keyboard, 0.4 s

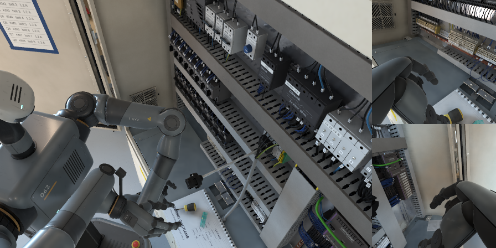R -67 818 330, 71 64 30, 51 -17 -85, 40, tips 16 8 123, 27 85 125, 6 44 75, -13 41 67. L -82 1103 533, 68 73 -1, 3 -4 -100, 39, tips 16 -8 123, 27 -85 125, 6 -43 75, -13 -40 67. Camera 1974, -2 77 64, 100 2 0

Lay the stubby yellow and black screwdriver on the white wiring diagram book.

esc
